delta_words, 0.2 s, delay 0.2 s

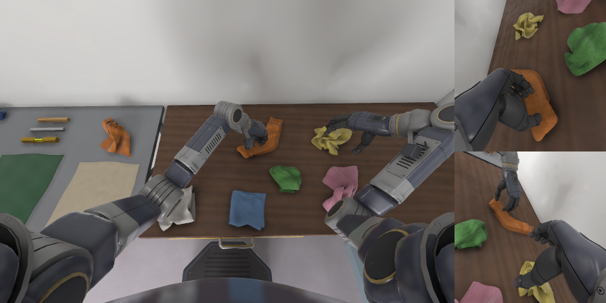R 368 485 350, -11 99 10, -72 -15 68, 85, tips 15 -3 124, 21 97 125, 4 97 125, -13 97 122, -28 96 106. L 107 615 422, -3 100 -1, -91 -3 -40, 40, tips 15 -19 124, 21 -74 125, 4 -74 125, -13 -75 121, -28 -77 110. Base. Head 0 57. Camera 1469, 0 84 54, 100 0 0

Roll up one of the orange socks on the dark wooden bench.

R right 0t500500500i500500500m500500500r500501500l500502500 L right 1 down 20 cw 1 open 1t500500500i500500500m500500500r500500500l500500500
